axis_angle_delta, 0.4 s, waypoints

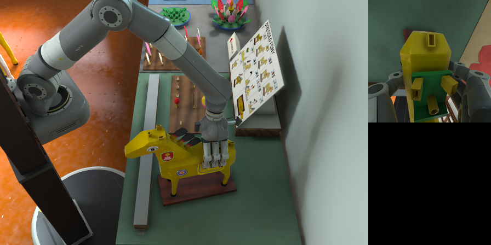R 449 -410 205, -17 -16 -97, -37 -91 21, 86, tips 0 -67 176, 30 42 179, 0 42 178, -30 43 179. Base. Camera -23 -949 1266, 35 52 -78, 82 -57 -1

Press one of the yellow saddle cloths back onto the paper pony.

position: 1.9 2.2 0.0; rotation: 0.05 -0.02 -1.00 6.6; gripper: 7.0; thumb: 0.0 1.8 0.0; index: 0.0 -0.9 -0.1; middle: 0.0 -1.0 -0.1; ring: 0.0 -1.2 -0.2
base: 0.0 0.0 0.0
